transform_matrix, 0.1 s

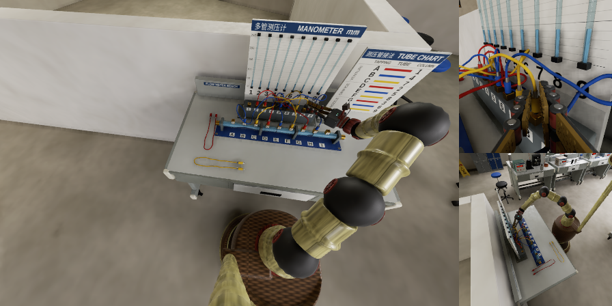R 741 -188 139, 67 73 -13, 73 -68 2, 12. Base. Camera 42 194 759, 49 5 -87, 10 -100 0
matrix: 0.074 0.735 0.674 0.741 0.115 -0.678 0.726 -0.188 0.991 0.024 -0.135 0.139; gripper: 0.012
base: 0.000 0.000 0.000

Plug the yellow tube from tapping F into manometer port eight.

matrix: 0.080 0.735 0.674 0.741 0.118 -0.678 0.725 -0.187 0.990 0.022 -0.141 0.132; gripper: 0.000
